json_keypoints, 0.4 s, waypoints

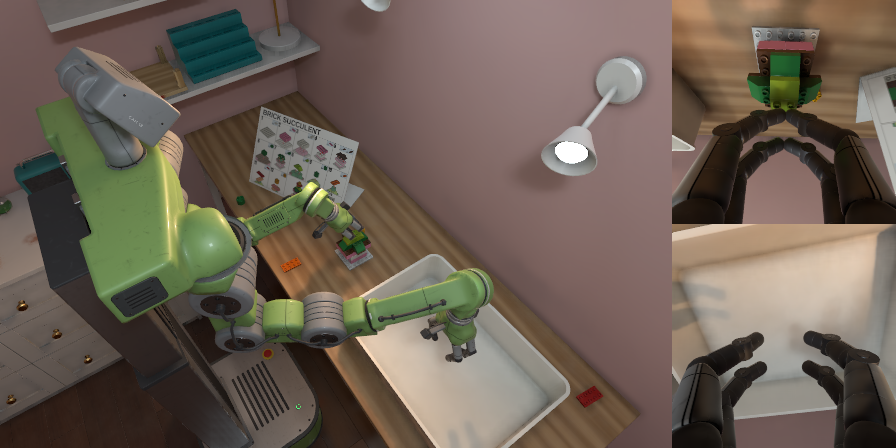R 482 -431 195, 0 0 -100, 14 99 0, 41, tips 18 -28 147, 18 29 147, -18 28 146, -18 -28 146. L 525 37 141, 53 -1 -85, 1 100 0, 0, tips 18 8 145, 18 -6 144, -18 -6 144, -18 7 144. Base. Camera 45 -675 1195, 32 55 -77, 84 -55 -4
{"right": {"points": [481.9, -430.4, 315.1, 477.5, -460.9, 195.1, 485.9, -400.3, 195.0], "thumb": [18.4, -28.4, 146.6], "index": [18.4, 28.8, 146.9], "middle": [-18.4, 28.2, 146.3], "ring": [-18.4, -28.1, 146.4]}, "left": {"points": [461.2, 37.8, 243.2, 524.8, 46.8, 141.3, 524.5, 26.8, 141.3], "thumb": [18.0, 8.3, 144.8], "index": [18.4, -5.5, 144.2], "middle": [-18.4, -6.3, 144.4], "ring": [-18.4, 7.4, 144.2]}, "base": [0.0, 0.0, 0.000]}

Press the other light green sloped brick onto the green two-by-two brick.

{"right": {"points": [481.7, -430.3, 315.2, 477.3, -460.8, 195.3, 485.7, -400.2, 195.1]}, "left": {"points": [459.8, 37.2, 235.9, 524.2, 46.2, 134.6, 523.9, 26.2, 134.6], "thumb": [18.0, 10.1, 146.4], "index": [18.4, -9.8, 146.8], "middle": [-18.4, -10.3, 147.0], "ring": [-18.4, 10.3, 146.8]}}
